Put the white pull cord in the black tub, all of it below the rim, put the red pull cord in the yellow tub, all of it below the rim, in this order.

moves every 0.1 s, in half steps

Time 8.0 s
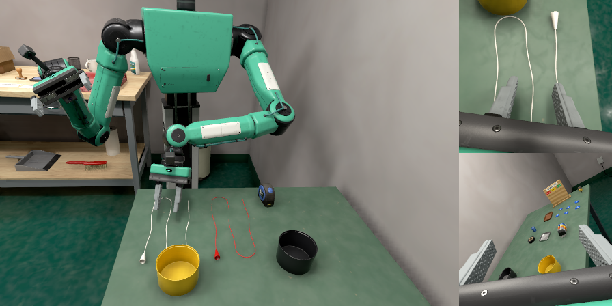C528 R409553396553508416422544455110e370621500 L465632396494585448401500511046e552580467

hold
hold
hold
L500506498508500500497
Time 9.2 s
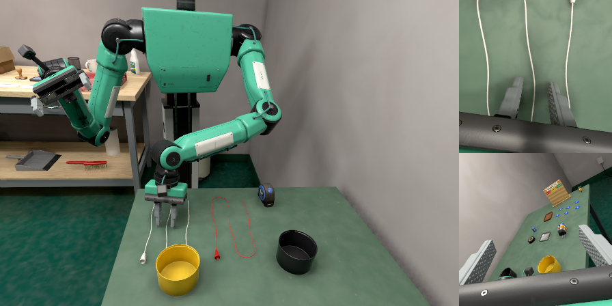C528 R409553396553508416422544455110e370621500 L465644395498598482401500511033e539578463

L501516504
L502508502
hold
L502508502500500500467
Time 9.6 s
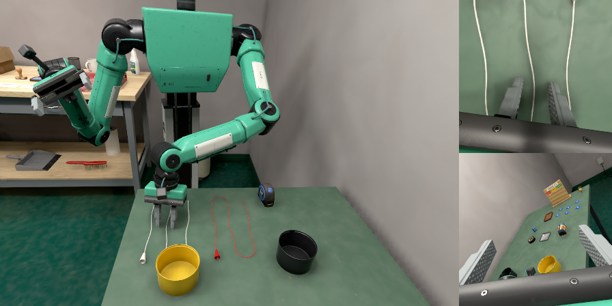C528 R409553397553507416422544455110e370621500 L465645395498599483401500511033e537579463

hold
hold
hold
hold
hold
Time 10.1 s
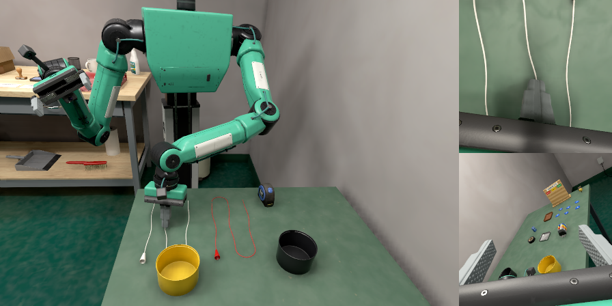C528 R409553396553508416422544455110e370621500 L465645395498599483401500511000e537579463

L502488498487500501500
L499468494477500501500
L497438485473500502500
L495416478472500504500
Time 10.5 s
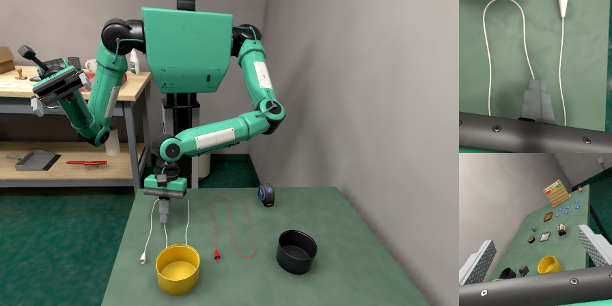C528 R410553396553508416422544455110e370621500 L464637392497595469401500511000e542577463

L494398472473496502500
L493388468475492503500
L491384465475490503500
L494384464475490501500
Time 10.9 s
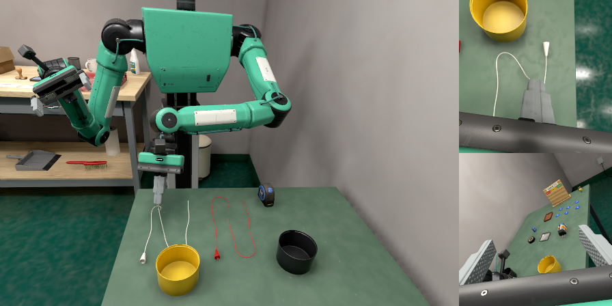C528 R409553396553508416422544455110e370621500 L463614385497587451400500505000e545569459

L493384468484492500500
L492384470492492500500
L492386470496490501500
L492386470496490501500
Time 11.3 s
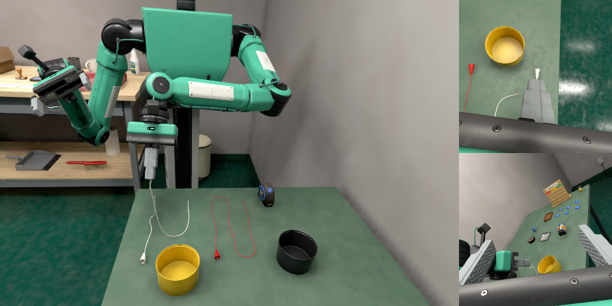C528 R409553396553508416422544455110e370621500 L461590378500584446400500499000e541558454

L494388472496492499500
L494386472496492499500
L494384472496490499500
L494386472496490499500
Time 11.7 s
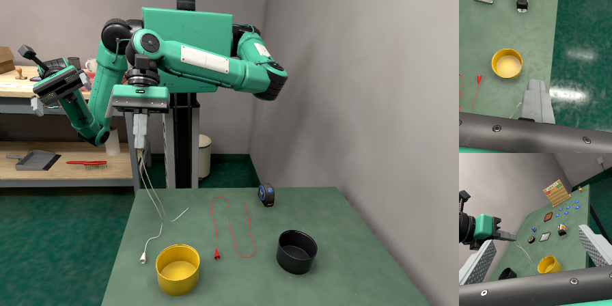C528 R409553396553508416422544455110e370621500 L460566371505583444400500492000e535544449

L496384472496492499500
L500386473496492501500
L509386479496490501500
L519386486496490499500
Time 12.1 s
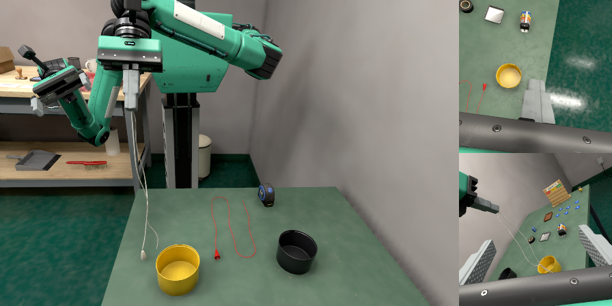C528 R409553396553508416422544455110e370621500 L460542365509581442401500485000e528528447

L532386495496492499500
L545390502496490499500e511422506
L556416504496490499500e527436508
L564442506498490500500
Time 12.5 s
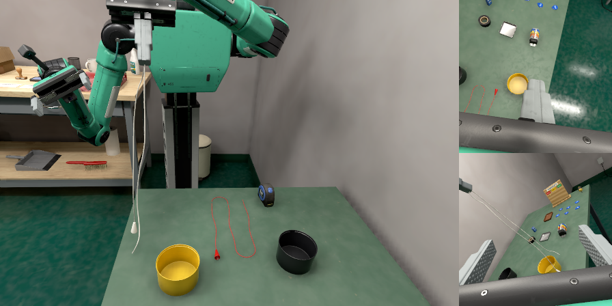C528 R409553396553507416422544455110e370621500 L470522364513580441402500479000e531513448

L574464506500492500500
L585472506500492500500
L597484507500490500500
L603492508500490502500
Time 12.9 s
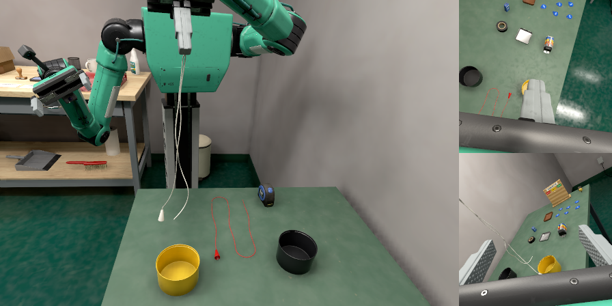C528 R409553396553508416422544455110e370621500 L488518365517580442404500472000e543511451

L609496507500490500500
L615498509500490500500
L615500509500492500500
L617498509500492500500
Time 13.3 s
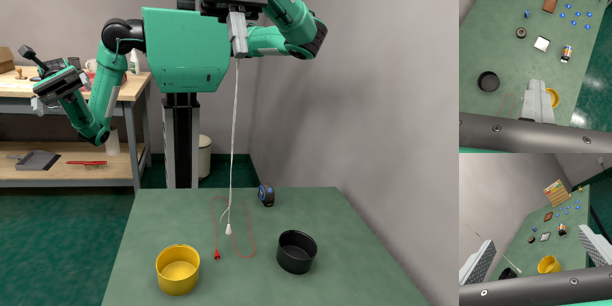C528 R410553396553508416422544455110e370621500 L512518366520580443406500466000e559513455

L613498508500490500500
L611498508500490500500e558514527
L605498509500490500500e548514523
L597498507500490500500
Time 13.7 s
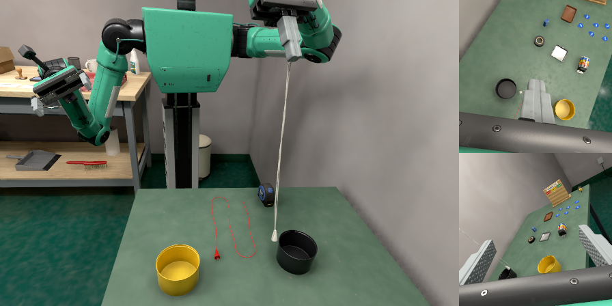C528 R410553396553508416422544455110e370621500 L534518367524580445409500459000e572515461

L587498507500490500500
L576498506500492500500
L566498506500492500500
L556498506500490498500
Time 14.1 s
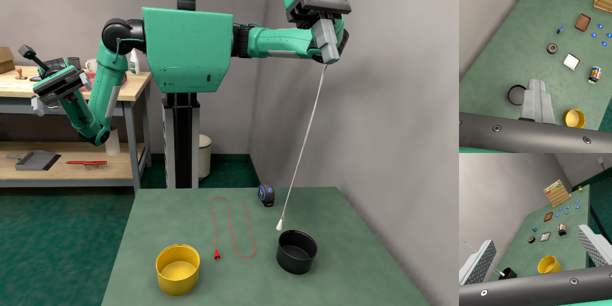C528 R410553396553508416422544455110e370621500 L550518368528580447411500454000e580516466

L544498506500490498500
L536496506500490500500
L525496506
L518498504
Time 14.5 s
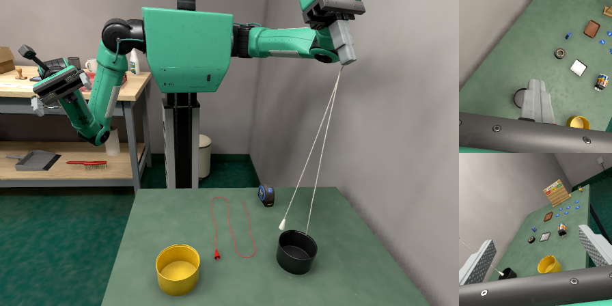C528 R410553396553508416422544455110e370621500 L557518368531580449414500449000e582516467

hold
hold
hold
hold
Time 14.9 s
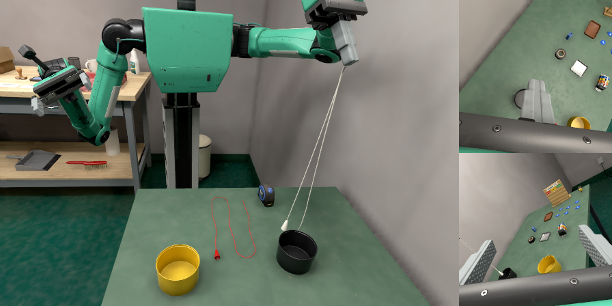C528 R410553396553508416422544455110e370621500 L557518368531580449414500449000e583516468

hold
hold
hold
hold
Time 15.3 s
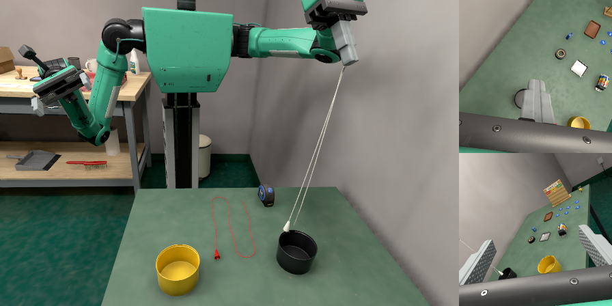C528 R410553396553508416422544455110e370621500 L557518368531580449414500449000e583516468

hold
hold
hold
hold
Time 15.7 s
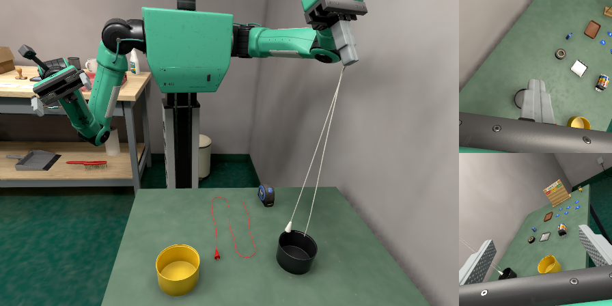C528 R410553396553508416422544455110e370621500 L557518368531580449414500449000e583516468

hold
hold
hold
hold
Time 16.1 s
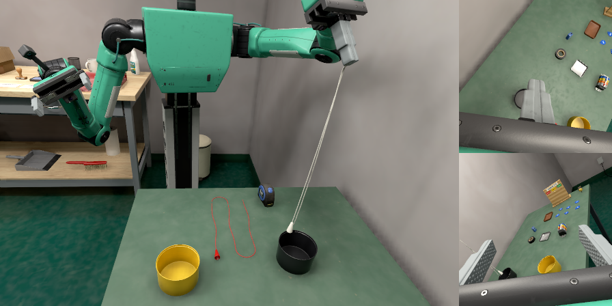C528 R410553396553508416422544455110e370621500 L557518368531580449414500449000e583516468

hold
hold
hold
hold
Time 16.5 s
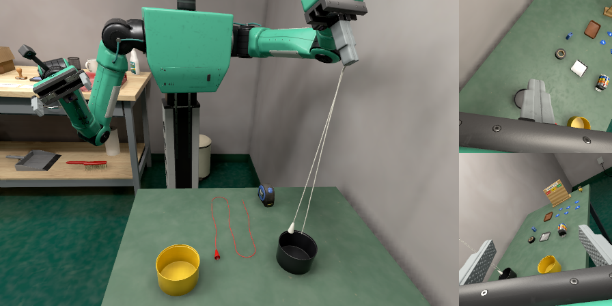C528 R410553396553508416422544455110e370621500 L557518368531580449414500449000e583516468

hold
hold
hold
hold
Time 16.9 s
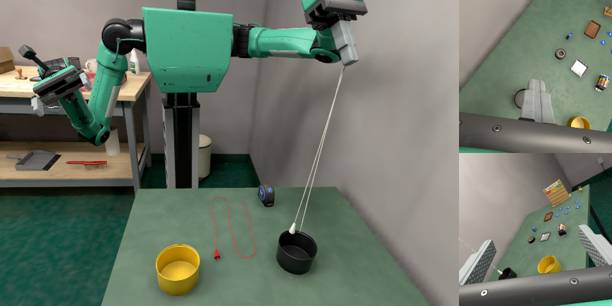C528 R410553396553508416422544455110e370621500 L557518368531580449414500449000e583516468

hold
hold
hold
hold
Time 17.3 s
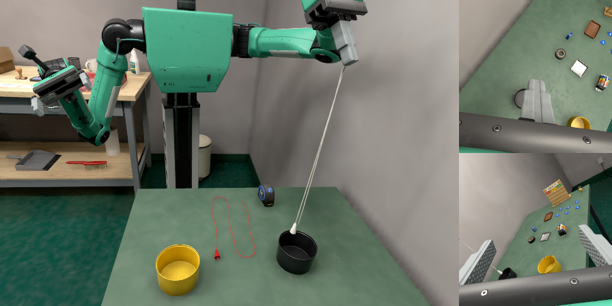C528 R410553396553508416422544455110e370621500 L557518368531580449414500449000e583516468

hold
hold
hold
hold
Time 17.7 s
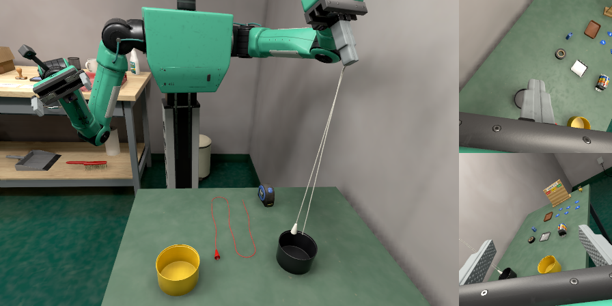C528 R410553396553508416422544455110e370621500 L557518368531580449414500449000e583516468

hold
hold
hold
hold
